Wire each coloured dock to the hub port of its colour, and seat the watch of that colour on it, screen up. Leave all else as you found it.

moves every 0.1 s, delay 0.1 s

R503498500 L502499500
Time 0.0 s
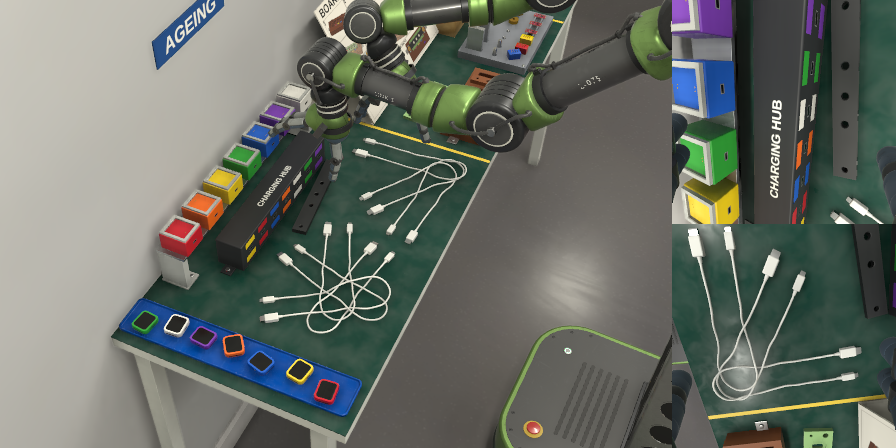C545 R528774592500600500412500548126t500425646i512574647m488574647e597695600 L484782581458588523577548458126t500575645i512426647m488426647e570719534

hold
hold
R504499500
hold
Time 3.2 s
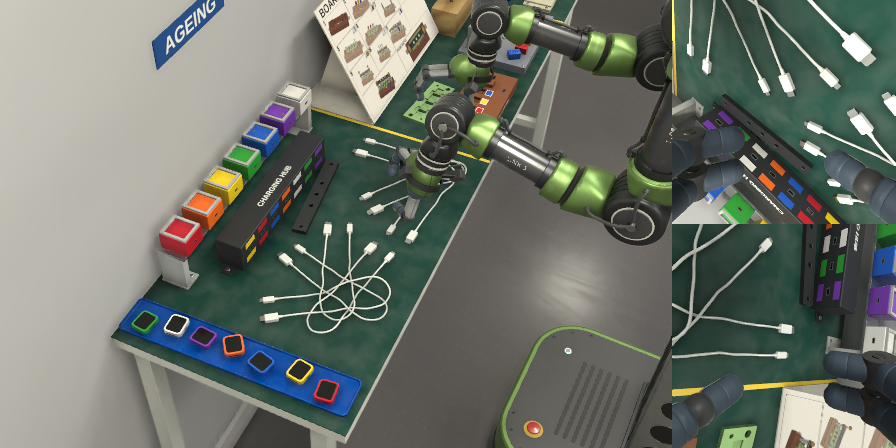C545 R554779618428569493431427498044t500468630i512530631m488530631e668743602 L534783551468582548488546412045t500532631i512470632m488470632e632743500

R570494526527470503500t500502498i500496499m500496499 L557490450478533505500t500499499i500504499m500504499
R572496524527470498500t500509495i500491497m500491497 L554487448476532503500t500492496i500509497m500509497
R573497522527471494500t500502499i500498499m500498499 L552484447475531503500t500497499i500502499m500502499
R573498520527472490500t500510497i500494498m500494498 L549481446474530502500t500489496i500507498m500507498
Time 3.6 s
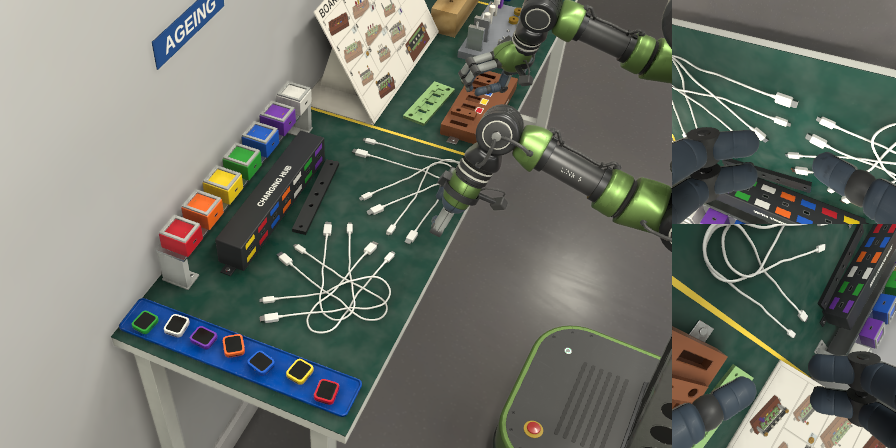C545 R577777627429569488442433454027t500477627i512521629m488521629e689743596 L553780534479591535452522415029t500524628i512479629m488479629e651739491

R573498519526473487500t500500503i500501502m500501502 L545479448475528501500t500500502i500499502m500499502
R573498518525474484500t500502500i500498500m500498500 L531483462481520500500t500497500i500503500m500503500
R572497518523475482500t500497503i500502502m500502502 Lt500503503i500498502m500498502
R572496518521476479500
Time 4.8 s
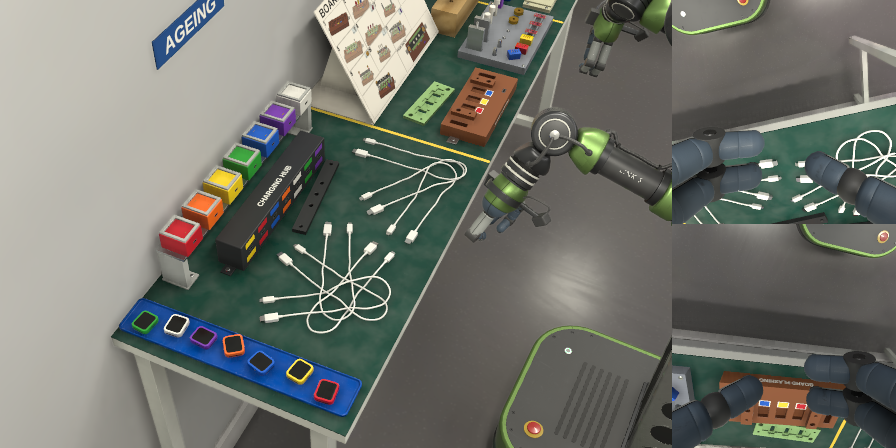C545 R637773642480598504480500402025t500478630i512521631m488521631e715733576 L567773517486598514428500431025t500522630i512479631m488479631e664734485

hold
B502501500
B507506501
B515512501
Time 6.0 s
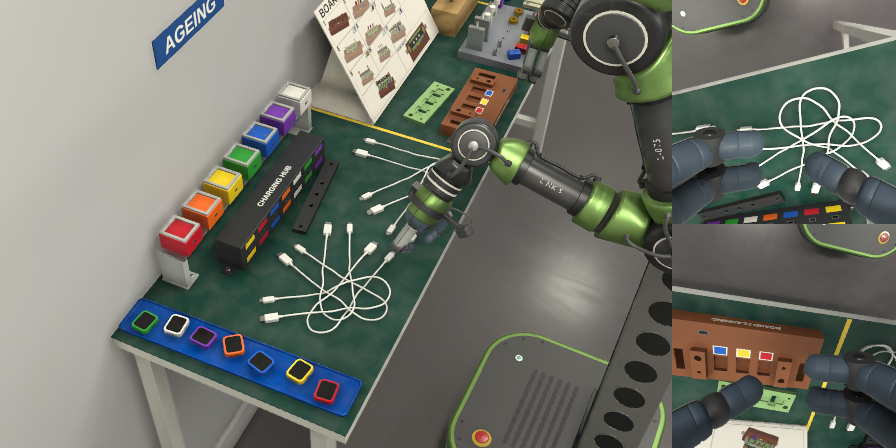C545 R595773635480598503482500402025t500478630i512521631m488521631e671733570 L528773509486598514429500429025t500522630i512479631m488479631e621734477

B555542504
B553541504
B551540504
B547537504
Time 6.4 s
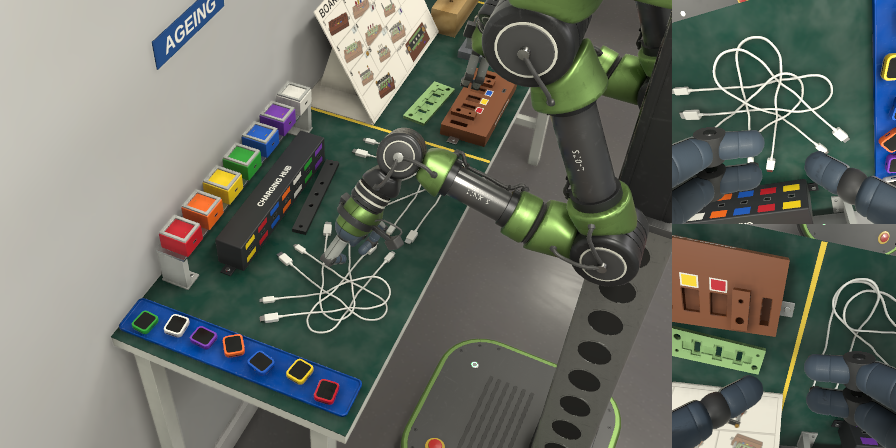C545 R564773629480598503483500401025t500478630i512521631m488521631e642733565 L499774502486598514430500428025t500522630i512479631m488479631e594734472

B542533503
B536528503
R503500501500500500500 B530523503
B522517502
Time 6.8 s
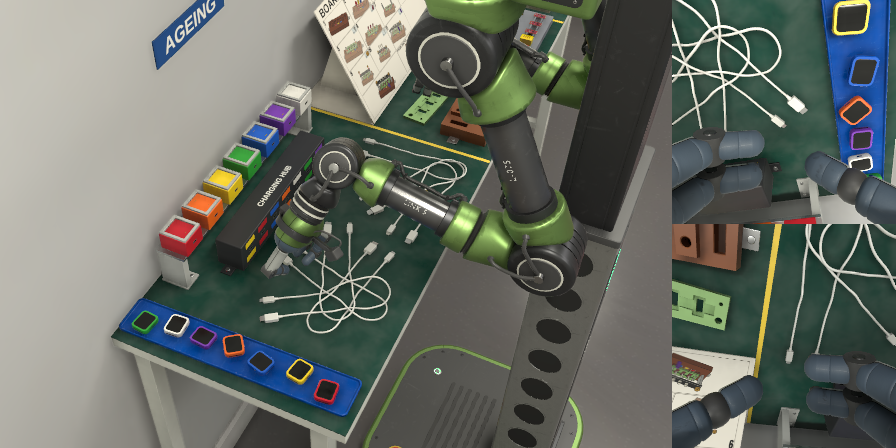C545 R541773624480598503484500401025t500478630i512521631m488521631e622733562 L477774497486598514431500428025t500522630i512479631m488479631e574734468

R503500501 B514511501
hold
hold
hold
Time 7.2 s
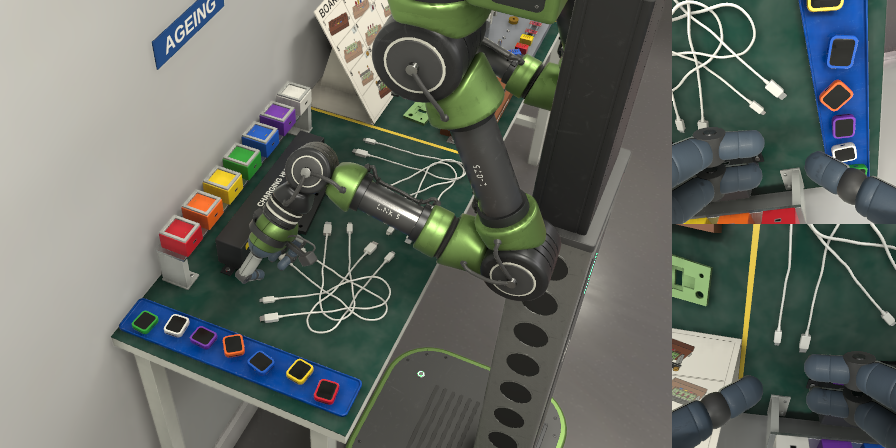C545 R535773623481598503484500401025t500478630i512521631m488521631e617733561 L471774495486598514431500427025t500522630i512479631m488479631e570734467

hold
hold
hold
R486516497500503497500
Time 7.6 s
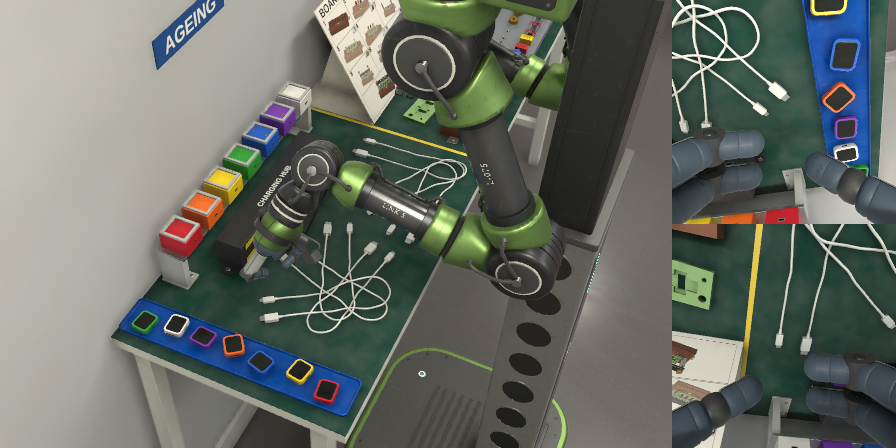C545 R536773623480598503484500401025t500478630i512521631m488521631e617734561 L472773495485598514431500427025t500522630i512479631m488479631e570734467

R476532494501506494500
R464550491501510491500
R457558490501513488500
R457561490501514488500
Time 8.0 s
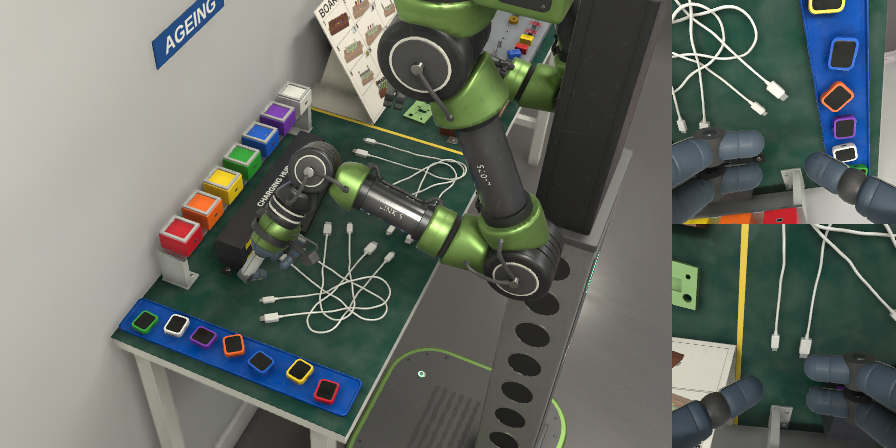C545 R528785621487599505477502403025t500478630i512521631m488521631e609739573 L472773495485598514431500427025t500522630i512479631m488479631e570734467

R461558490501513488500
R473553492500510491500
R485546495500507494500
R495531498
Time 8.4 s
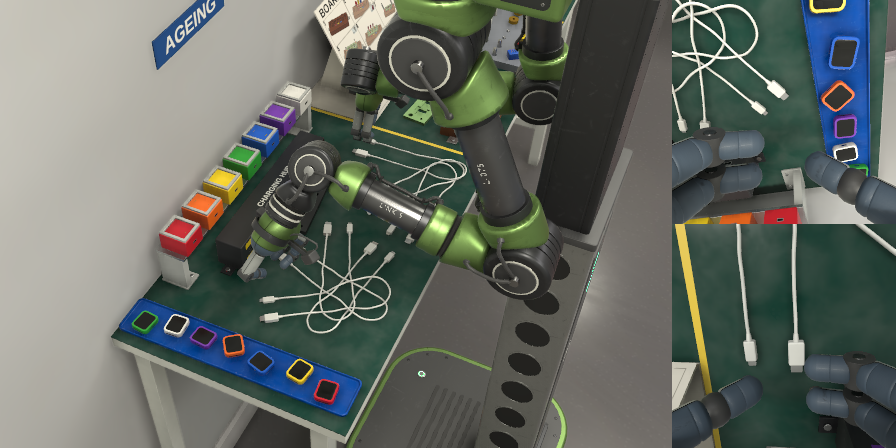C545 R515806618502600507463507407025t500478630i512521631m488521631e592743580 L471773495486598514431500427025t500522630i512479631m488479631e570734467

hold
hold
hold
hold
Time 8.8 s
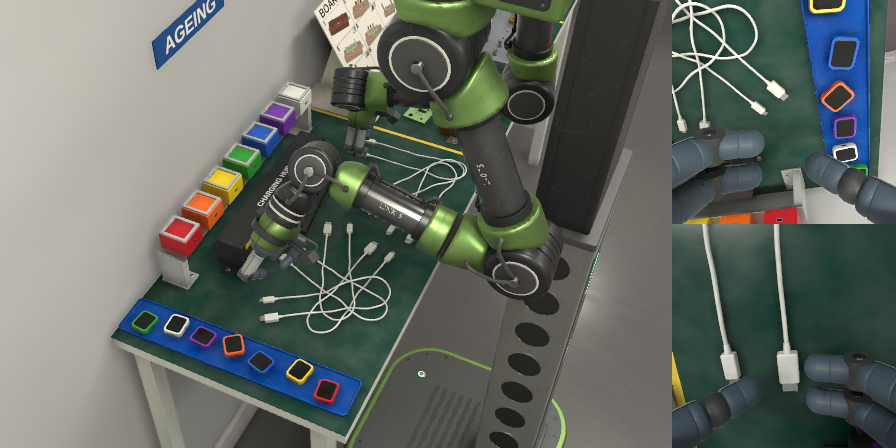C545 R515810618503600507462507408025t500478630i512521631m488521631e590743581 L472773495486598514431500427025t500522630i512479631m488479631e570734467

hold
hold
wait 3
R502508498
R503515497500501500500
